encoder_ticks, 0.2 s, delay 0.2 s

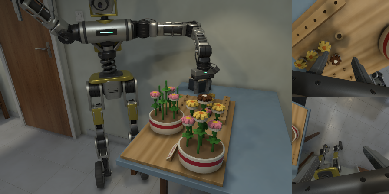R joints -25 141 52 80 -46 108 -149, 401 -268 552, 0 0 -100, 0 -100 0, 110. L joints 80 80 -95 94 -93 75 21, 395 458 148, 0 0 -100, 11 -99 0, 58. Torso joints 473. Base. Camera 1354 -16 572, -90 16 -40, 19 98 -4
1764,3653,2637,2962,1526,3272,357,110,2954,2954,969,3121,990,2903,2291,58,473,0,0,2048

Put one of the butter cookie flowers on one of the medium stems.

1764,3652,2637,2962,1526,3272,357,110,2873,2973,939,3030,1010,2787,2181,58,473,0,0,2048
